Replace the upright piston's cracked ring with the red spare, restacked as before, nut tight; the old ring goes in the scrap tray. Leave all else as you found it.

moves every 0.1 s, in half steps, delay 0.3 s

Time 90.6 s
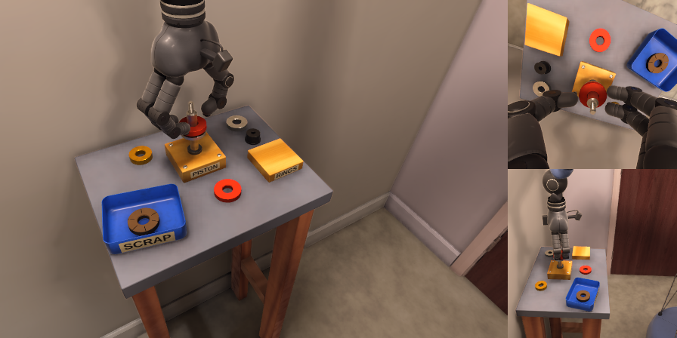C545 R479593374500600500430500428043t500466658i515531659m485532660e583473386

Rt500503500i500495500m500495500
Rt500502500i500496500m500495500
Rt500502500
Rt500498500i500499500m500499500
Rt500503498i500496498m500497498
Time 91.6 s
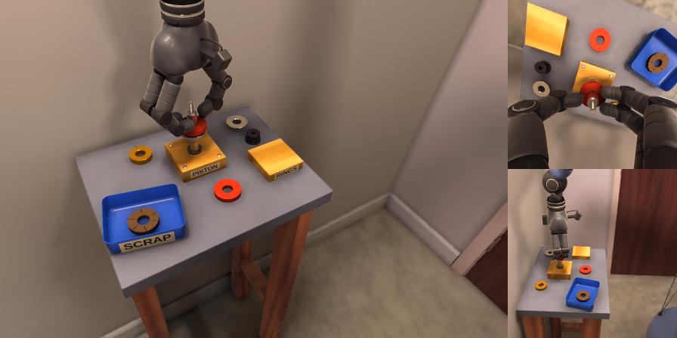C545 R479593374500600500430500428025t500475658i515522659m485522660e583473386

hold
R500502497
R500506497
R503510497
R503514497
R500518497
R500518497t500499501e490510499
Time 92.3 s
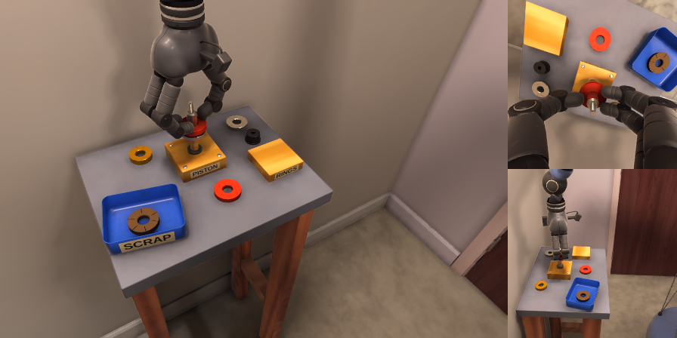C545 R479594374500600500430500428025t500475658i515523660m485523660e582474386

R501516496i500501501
hold
R503514497t500499502i500502502
Rm500501502
Ri500503503m500502503
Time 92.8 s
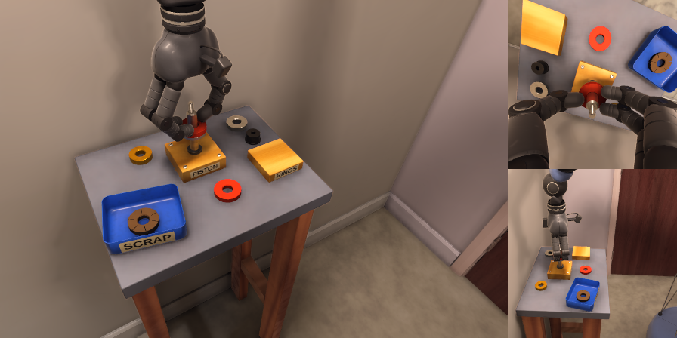C545 R479595374499600500430500428024t500476657i515522659m485523659e582474386

R503510497t500488504i500513503m500512503
R503502497t500484503i500518503m500516503
R503498497t500482502i500519502m500518502
R500498497t500489501i500511501
R500486497t500500499i500499499m500501499
R501470496t500505499i500495499m500496499
R501456496m500495499
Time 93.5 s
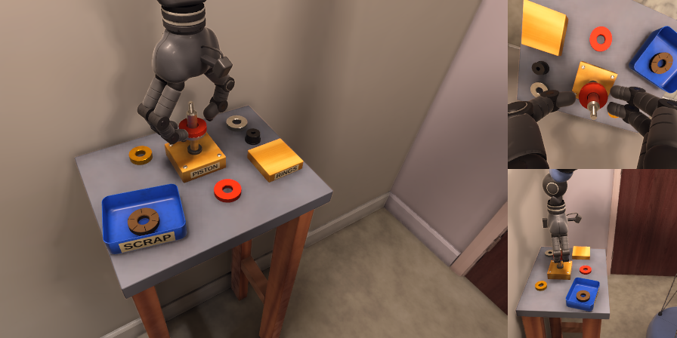C545 R479596375500600500430500428056t500460660i515539661m485538661e582474386

R500446497
R500442497
R498446496i500499500e501474484
R490462499
R477486498
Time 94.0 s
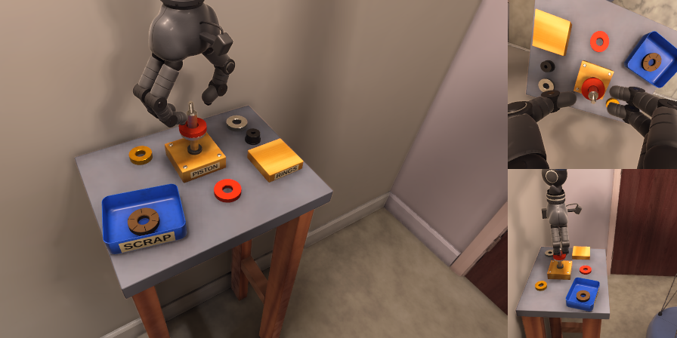C545 R479585374500600500430500428049t500464659i515535660m485535660e584470385

R462510499
R448532500
R439550500
R434564500
R434572500e429558470
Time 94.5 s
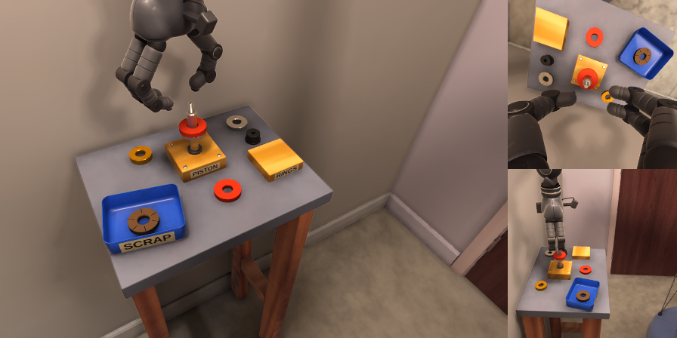C545 R472581375500600500430500428049t500464659i515535660m485535660e580467381

R441574498
R456566500
R473558499
R487538499
R494514497
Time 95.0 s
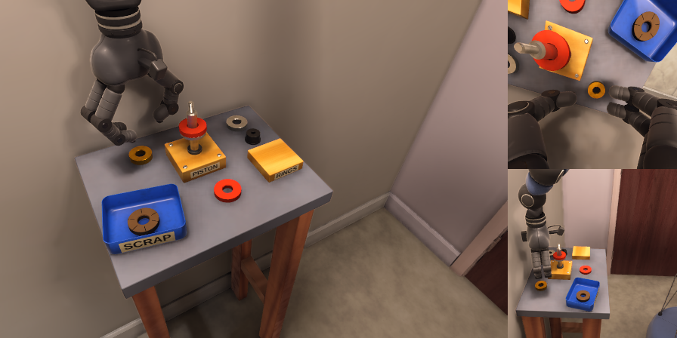C545 R455601375501600499430500428048t500464659i515535660m485535660e562481373

R500500497
hold
R500498497
hold
hold
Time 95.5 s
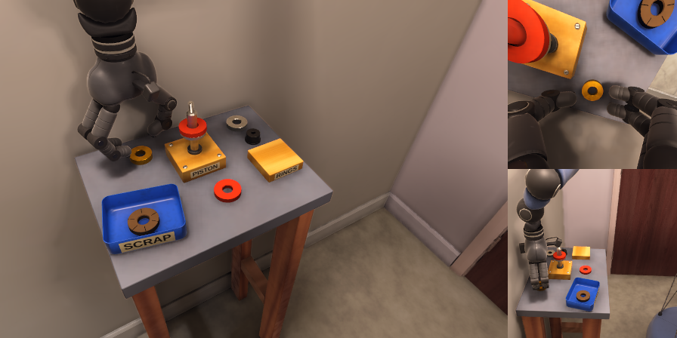C545 R452608376500600500430500428048t500464659i515535660m485535660e558487372

R500498497
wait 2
R500516500
R500530500
R501532499
R500522497
R501510496
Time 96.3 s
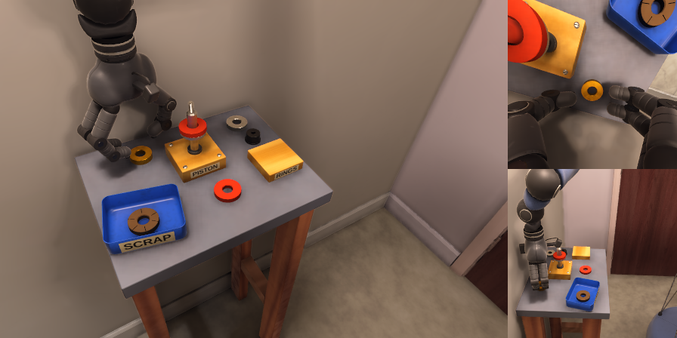C545 R452609376500600500430500428048t500464659i515535660m485535660e557489372

hold
R500496497
Rt500504500i500496500m500495500
Ri500495500
Rt500504500i500495500m500495500
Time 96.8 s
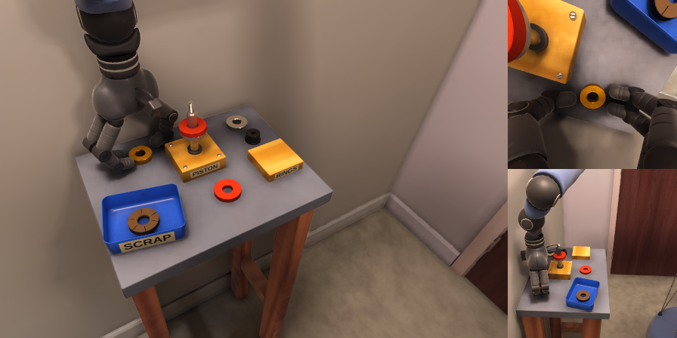C545 R452615376500600500430500428048t500464659i515535660m485535660e557492373

Rt500506500i500495500m500495500
Ri500495500m500495500
Rt500505500i500495500m500495500
Rt500498500i500495500m500495500
Rt500499499i500499499m500499499
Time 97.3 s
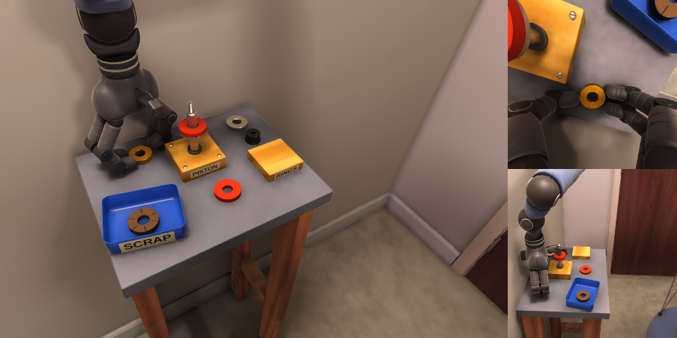C545 R452615376500600500430500428038t500469659i515529660m485529660e557492373

Rt500501499i500498499m500499499
Rt500504498m500499499
Rt500505498i500498499m500497499
Ri500497499m500496499
hold
Ri500496499
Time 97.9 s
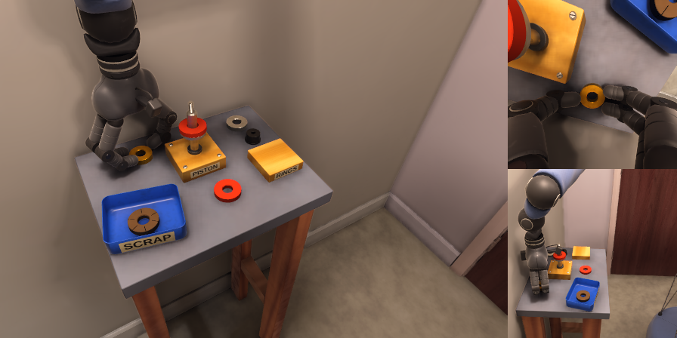C545 R452615376500600500430500428033t500471659i515526660m485526660e557492373

Rt500505498
R501496499
R501484499
R500470497e496486490
R504452496i500496498m500495498e501472490
R510436496500496500500t500506498
R521422498500492500500
R534416496501492499500
R545412496500490500500
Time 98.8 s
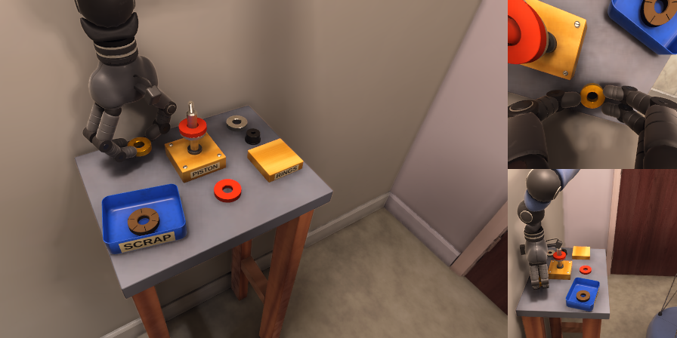C545 R453607376500600500430500428033t500471659i515526660m485526660e558488373

R554416493500490500500e550442512
R562428496500490497500e553446512
R565438493500490497500e553456514
R559456493499490499500e550468517
R551476496499490499500
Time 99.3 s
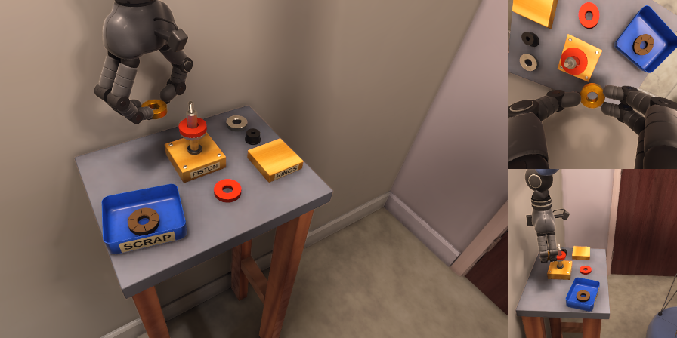C545 R464585375499600501437500422032t500471659i515526660m485526660e570471376

R537498496499488499500
R521512495499490499500
R510510496500494497500
hold
hold
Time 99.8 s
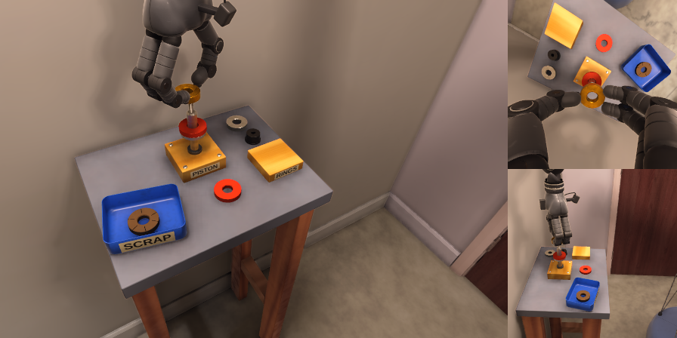C545 R478579374499600500446500416032t500471659i515526660m485526660e584462381

hold
hold
R501512499
R500526497
R500532497
R500528497
